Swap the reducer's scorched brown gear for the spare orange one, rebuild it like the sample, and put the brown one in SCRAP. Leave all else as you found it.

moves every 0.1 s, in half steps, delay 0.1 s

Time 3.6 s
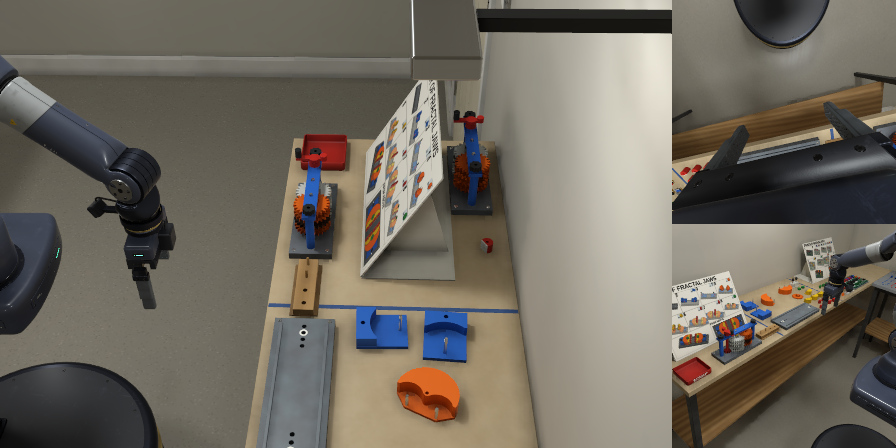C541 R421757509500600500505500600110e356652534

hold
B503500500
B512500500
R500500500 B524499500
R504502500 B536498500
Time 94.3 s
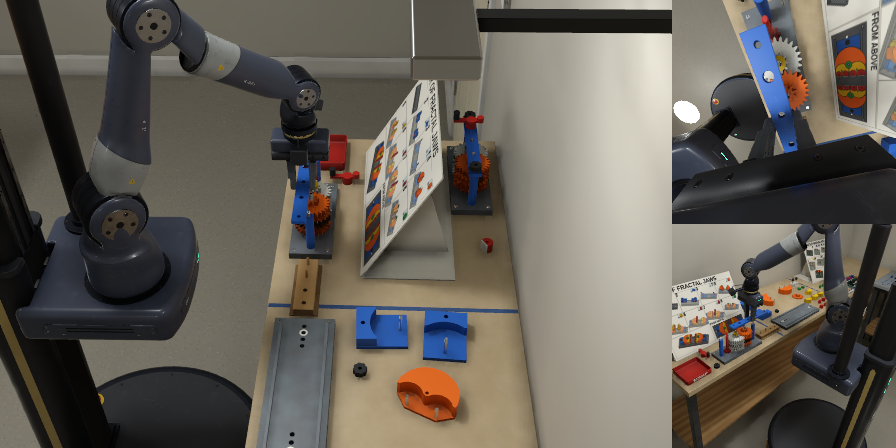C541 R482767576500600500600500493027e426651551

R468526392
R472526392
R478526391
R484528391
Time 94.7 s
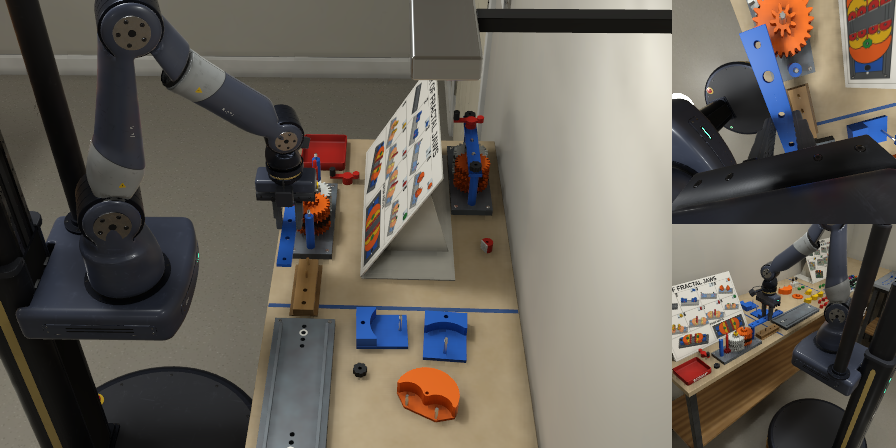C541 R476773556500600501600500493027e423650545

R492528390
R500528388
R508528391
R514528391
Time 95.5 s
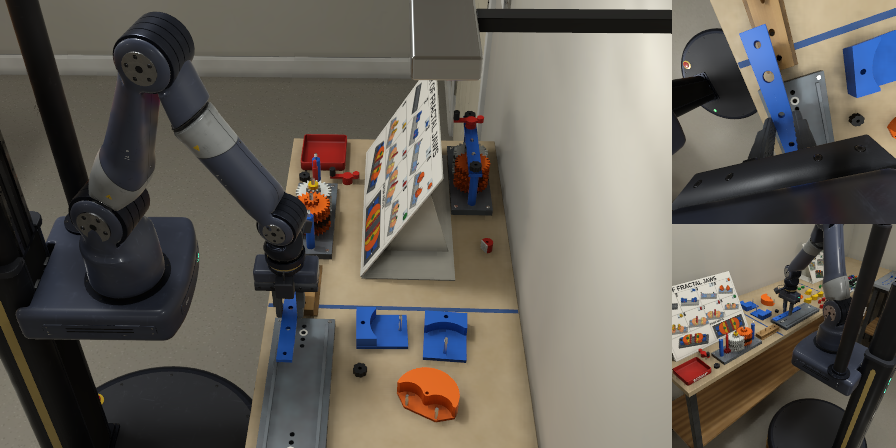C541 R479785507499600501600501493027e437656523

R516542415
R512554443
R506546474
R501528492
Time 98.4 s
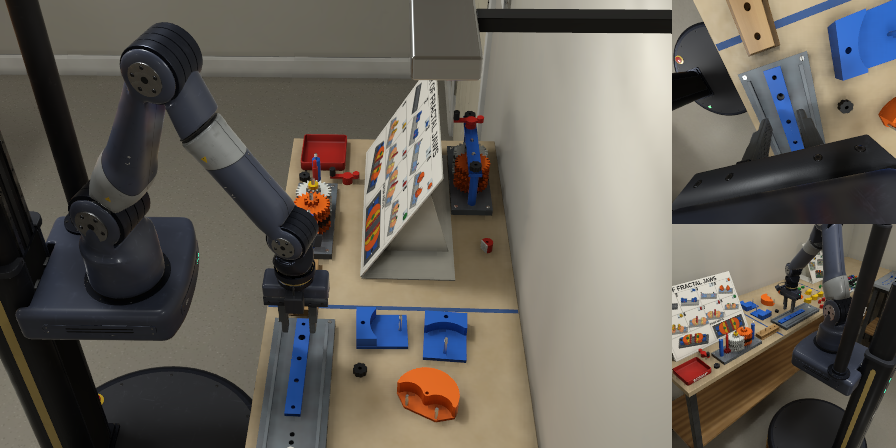C541 R482784506499600500600501492038e438656522

R506478612
R506480610
R506478610
R508476612502498500500
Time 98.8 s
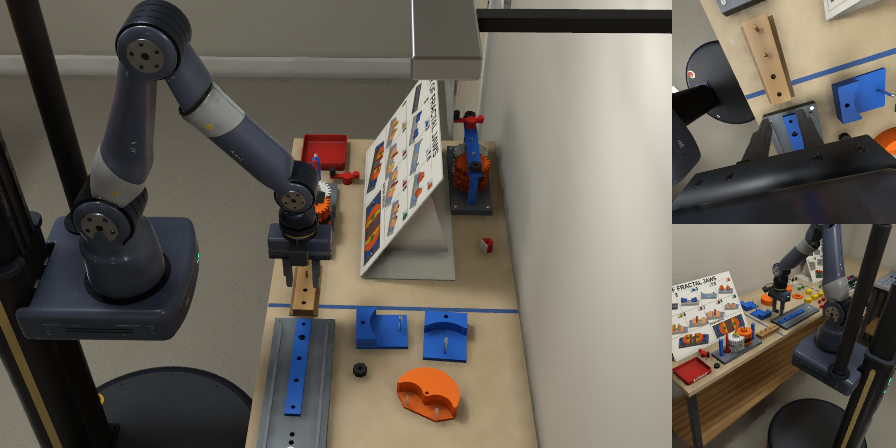C541 R484778533499600499600501492038e433653537

R508476612
R508478612
R506478610
R506478612
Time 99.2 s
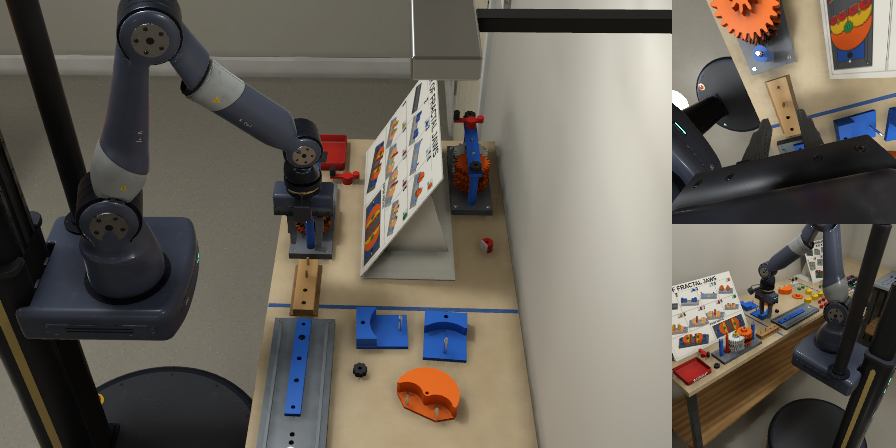C541 R486774554500600499600500493038e431652543

R506478610
R508478612
R508478610
R508478612
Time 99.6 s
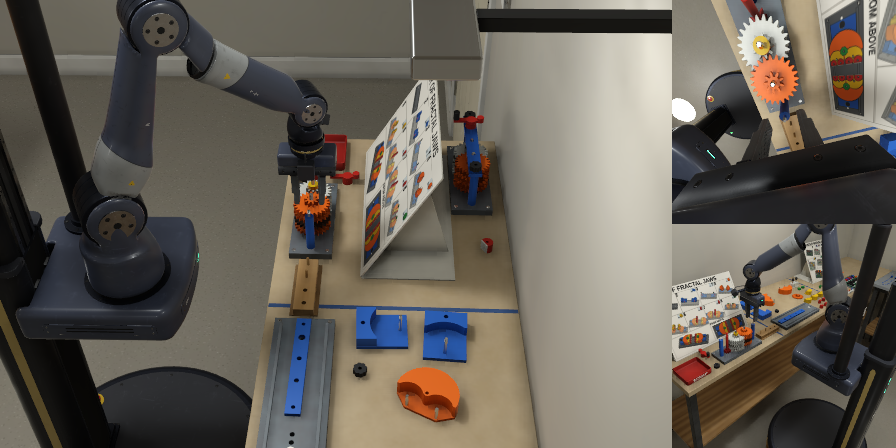C541 R487769578500600499600500493038e431653552

R505484606
R503508578
R504526550
R502522522
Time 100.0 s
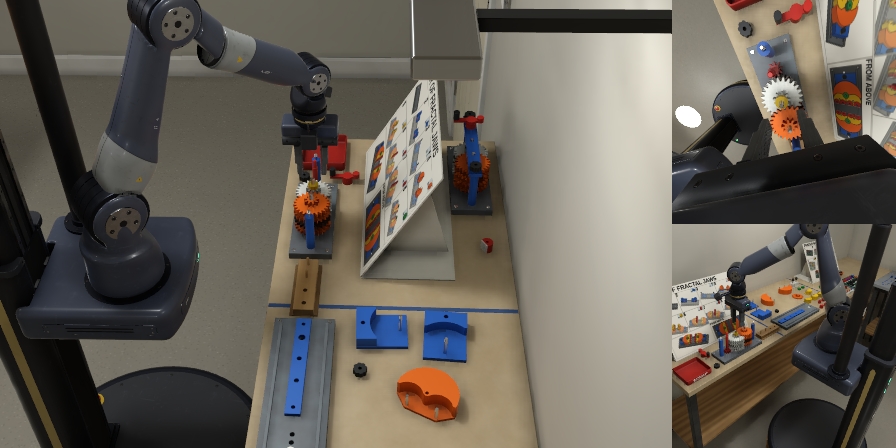C541 R489769598500600499600500493038e435657563

hold
hold
R500498498
R500502498500500500494
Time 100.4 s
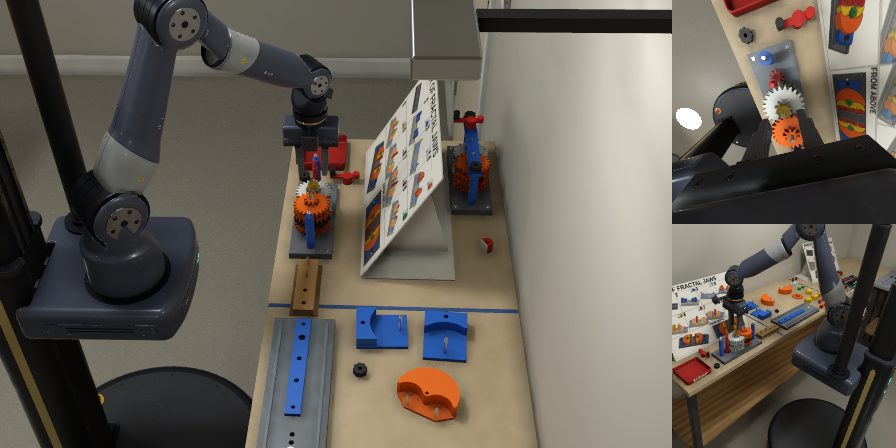C541 R489770599500600500600500493038e436658563

R500516498
R498530498
R498534498
R498528498
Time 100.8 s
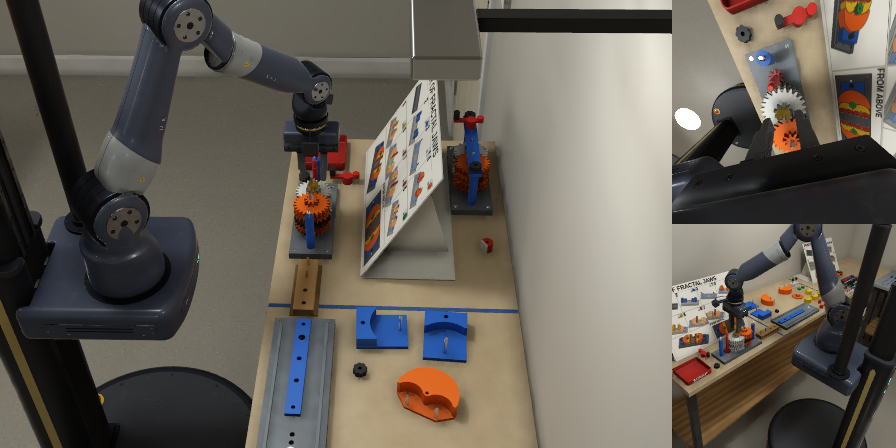C541 R489775599499600500600501493032e437659565

R498522498
R500514498
R500506498
hold
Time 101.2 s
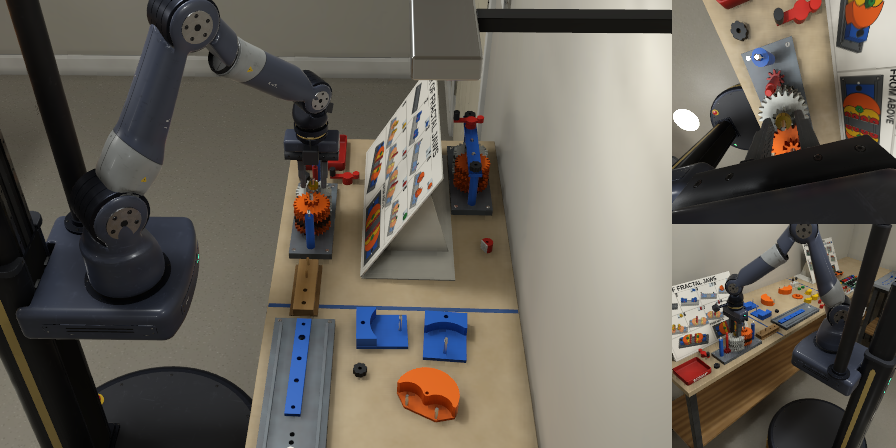C541 R489779599499600500600501493032e440661566

R498498498500500498485
hold
R498498498502500500500
hold
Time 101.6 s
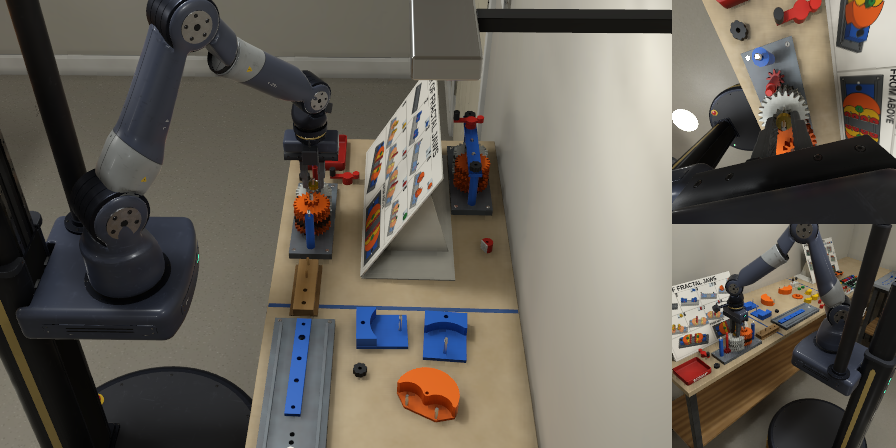C541 R489779600500600500600500493022e440661566

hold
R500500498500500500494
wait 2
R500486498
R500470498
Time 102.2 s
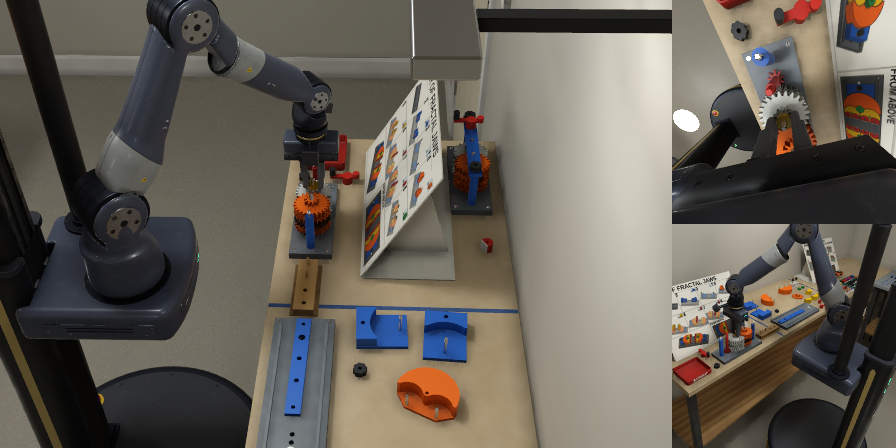C541 R489779600500600500600500493021e439660566

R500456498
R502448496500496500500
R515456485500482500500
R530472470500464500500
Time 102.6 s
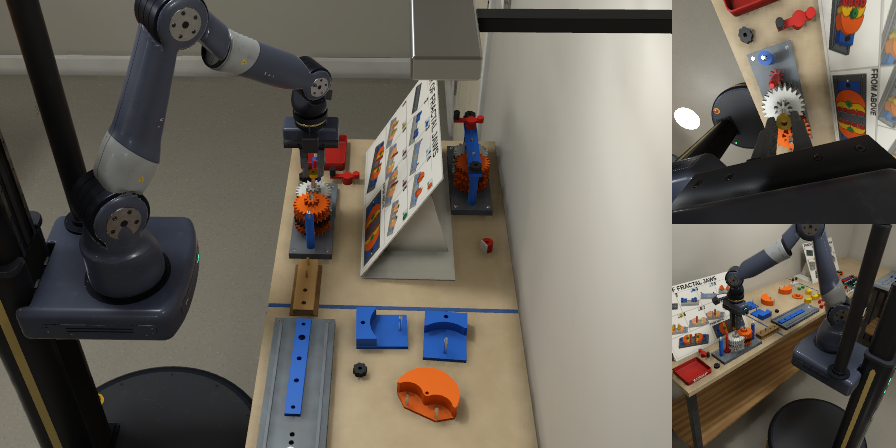C541 R490769598500600500600500499021e435657562

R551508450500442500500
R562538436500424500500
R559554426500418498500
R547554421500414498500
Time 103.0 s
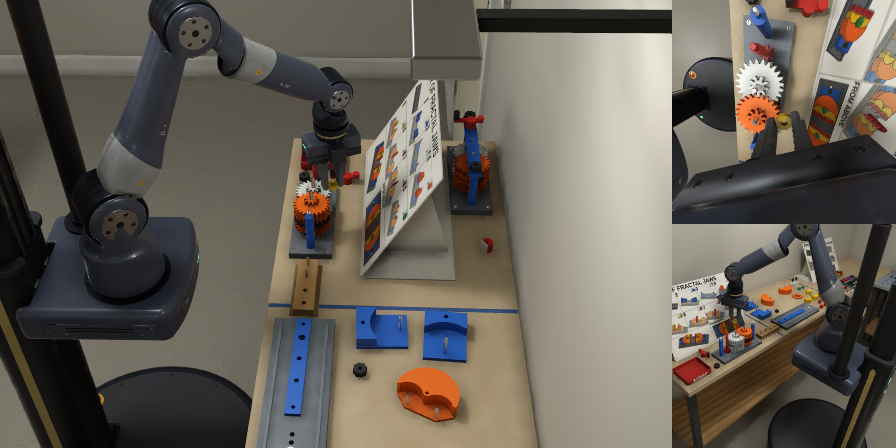C541 R500773588499600501591500541022e441659560

R528554414500414498500
R512554409500414498500
R497552406500414498500
R487554407498418498500
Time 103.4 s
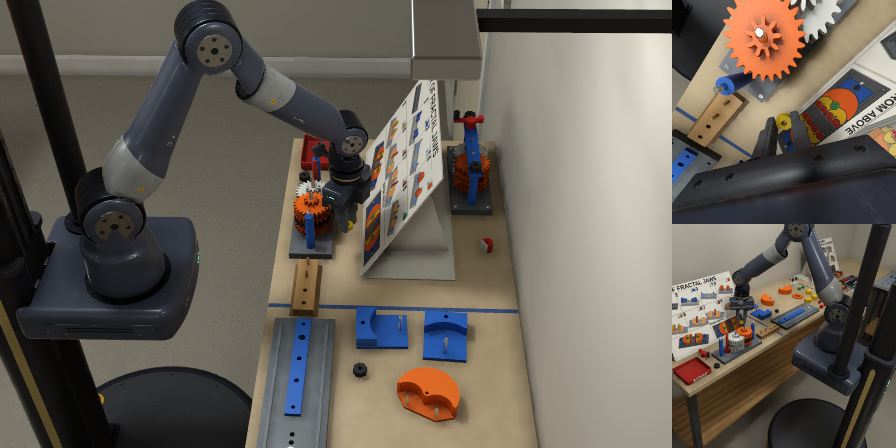C541 R506786569500600501548499587021e451664555

R487560425498436498500
R489564451500456500500
R494548476500478500500
R497530490
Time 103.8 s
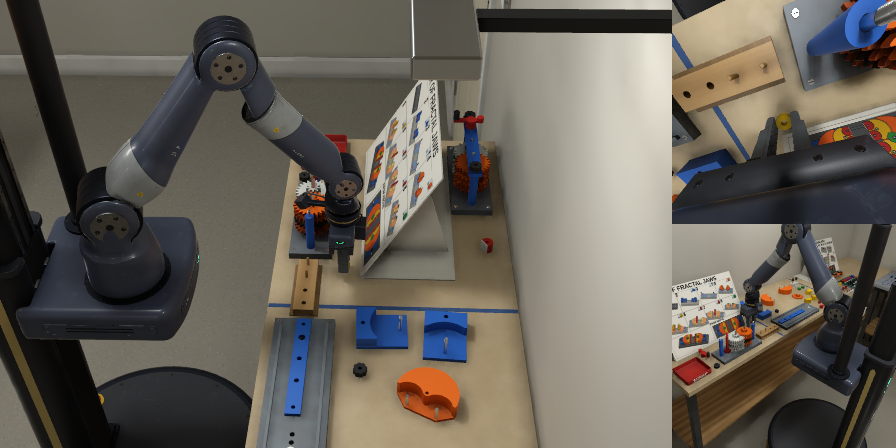C541 R503799555499600501508499600021e458668549

R498516498
R498510500
R498504500
hold
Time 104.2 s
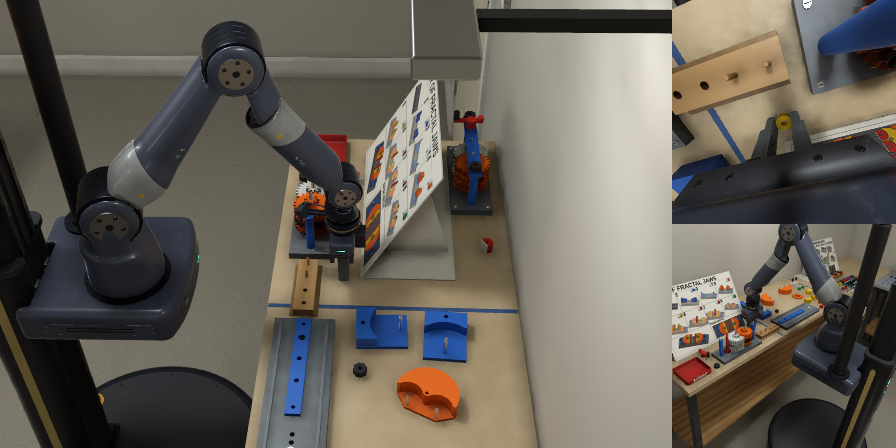C541 R503802555500600500508500600021e461671549

hold
R500500498
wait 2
R498500500
hold
R498498498
hold
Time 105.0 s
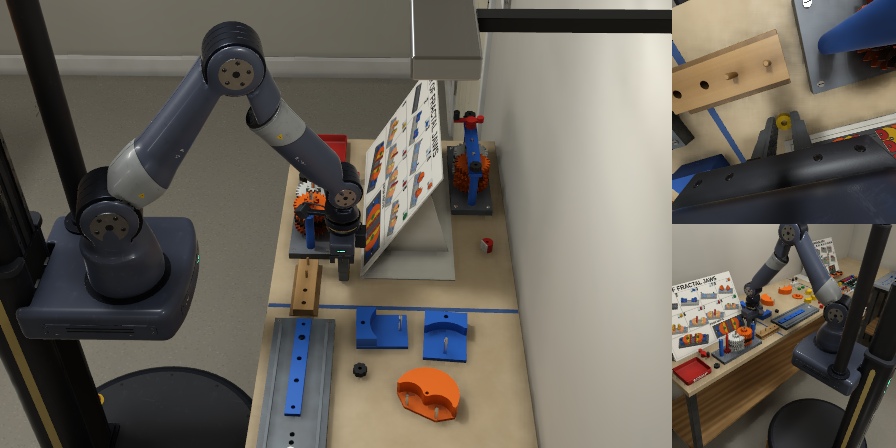C541 R503802555500600500508500600021e461671548

hold
R500500500
R500500500500500500515
R500498500500500500511
hold
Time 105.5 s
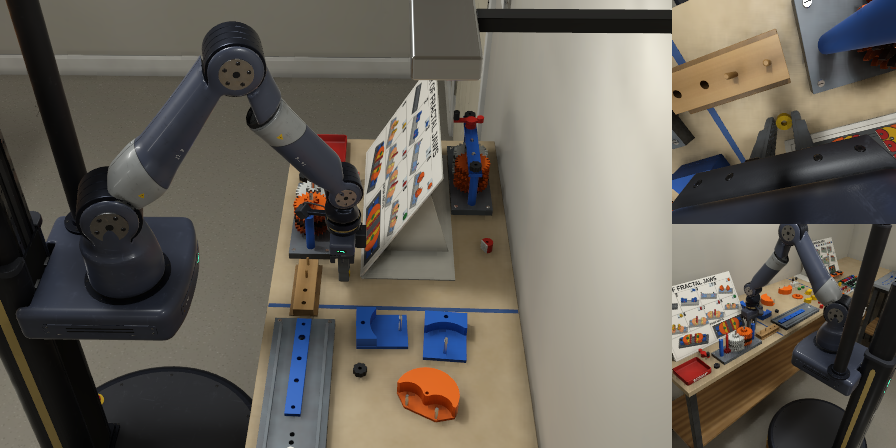C541 R504802555500600500508500600028e461671548

hold
R498498498
R498492498
R496482502
R499460514500512500500
